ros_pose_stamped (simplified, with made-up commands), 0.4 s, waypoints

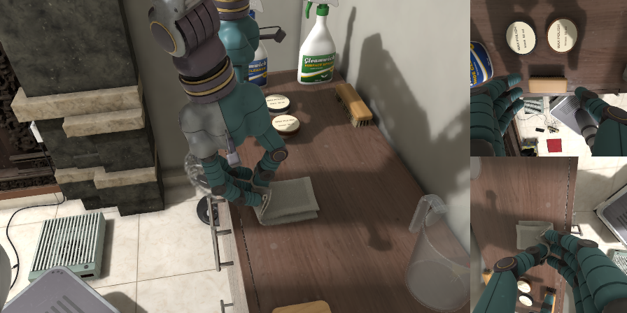R 535 -411 80, 19 -18 -96, -68 68 -26, 4, tips 0 -17 232, 37 4 234, 0 15 236, -37 7 234. L 739 -217 75, 0 1 -100, -74 -67 0, 131, tips 0 81 232, 37 -78 235, 0 -78 235, -37 -78 234. Camera 97 -714 631, 58 46 -67, 59 -81 -4
right_pose: {position: {x: 0.5353, y: -0.4108, z: 0.0799}, orientation: {x: -0.381, y: 0.915, z: -0.123, w: 0.052}}
right_gripper: {position: 0.0036}
right_thumb: {thumb_x: 0.0000, thumb_y: -0.0169, thumb_z: 0.2318}
right_index: {index_x: 0.0368, index_y: 0.0044, index_z: 0.2340}
right_middle: {middle_x: 0.0000, middle_y: 0.0149, middle_z: 0.2362}
right_ring: {ring_x: -0.0368, ring_y: 0.0071, ring_z: 0.2338}
left_pose: {position: {x: 0.7391, y: -0.2168, z: 0.0745}, orientation: {x: -0.914, y: 0.407, z: 0.002, w: 0.002}}
left_gripper: {position: 0.1309}
left_thumb: {thumb_x: 0.0000, thumb_y: 0.0808, thumb_z: 0.2322}
left_index: {index_x: 0.0368, index_y: -0.0784, index_z: 0.2349}
left_middle: {middle_x: 0.0000, middle_y: -0.0784, middle_z: 0.2347}
left_ring: {ring_x: -0.0368, ring_y: -0.0784, ring_z: 0.2345}

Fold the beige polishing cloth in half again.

right_pose: {position: {x: 0.5582, y: -0.4311, z: 0.0851}, orientation: {x: -0.383, y: 0.922, z: -0.057, w: 0.026}}
right_gripper: {position: 0.0000}
right_thumb: {thumb_x: 0.0000, thumb_y: -0.0089, thumb_z: 0.2290}
right_index: {index_x: 0.0369, index_y: 0.0024, index_z: 0.2329}
right_middle: {middle_x: 0.0000, middle_y: 0.0063, middle_z: 0.2328}
right_ring: {ring_x: -0.0369, ring_y: 0.0070, ring_z: 0.2337}
left_pose: {position: {x: 0.7391, y: -0.2166, z: 0.0748}, orientation: {x: -0.914, y: 0.407, z: 0.002, w: 0.002}}
left_gripper: {position: 0.1317}
left_thumb: {thumb_x: 0.0000, thumb_y: 0.0813, thumb_z: 0.2322}
left_index: {index_x: 0.0369, index_y: -0.0788, index_z: 0.2349}
left_middle: {middle_x: 0.0000, middle_y: -0.0788, middle_z: 0.2347}
left_ring: {ring_x: -0.0369, ring_y: -0.0788, ring_z: 0.2345}
